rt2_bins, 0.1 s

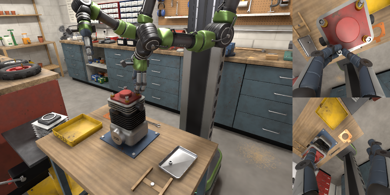R 535 -335 385, 0 0 -100, -59 -81 0, 126, tips 0 -75 146, 12 74 147, -12 74 147. L 508 -65 256, 14 -7 -99, -48 -87 -1, 1, tips 0 9 146, 12 -7 146, -12 -13 147. Base. Camera 1027 395 549, -70 -56 -44, -61 79 -4

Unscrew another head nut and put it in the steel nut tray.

0 128 128 128 128 128 128 0 128 128 128 128 128 128 128 128 128 129 128 128 128 133 169 255 128 128 128 128 128 128 128 128 128 128 128 128
